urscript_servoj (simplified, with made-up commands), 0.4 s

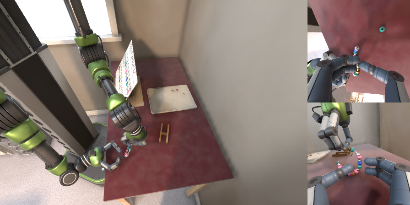R joints 20 -6 40 97 -89 -53, 412 -125 45, 92 40 1, 40 -91 -7, 23, tips 0 -21 129, 12 20 130, -12 19 130. L joints -39 11 77 -20 -70 -128, 443 -63 69, -24 -5 -97, 96 15 -25, 0, tips 0 9 130, 12 -6 130, -12 -11 131. Torso joints 755. Base. Camera 625 -303 732, -20 61 -77, 94 35 2
right: servoj([0.3552, -0.1000, 0.7066, 1.6910, -1.5531, -0.9208])
right: rq_move(208)
right: set_thumb([0.000, -0.021, 0.129])
right: set_index([0.012, 0.020, 0.130])
right: set_middle([-0.012, 0.019, 0.130])
left: servoj([-0.6831, 0.1902, 1.3362, -0.3452, -1.2257, -2.2277])
left: rq_move(254)
left: set_thumb([0.000, 0.009, 0.130])
left: set_index([0.012, -0.006, 0.130])
left: set_middle([-0.012, -0.011, 0.131])
set_torso([0.755])
set_base([0.000, 0.000, 0.0000])

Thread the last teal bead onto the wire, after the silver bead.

right: servoj([0.3451, -0.0870, 0.6934, 1.6692, -1.5549, -0.9012])
right: rq_move(207)
right: set_middle([-0.012, 0.020, 0.130])
left: servoj([-0.7945, 0.0465, 1.4973, -0.6027, -1.2600, -1.7939])
left: rq_move(255)
left: set_thumb([0.000, 0.007, 0.129])
left: set_middle([-0.012, -0.006, 0.129])
set_base([0.000, 0.000, -0.0001])
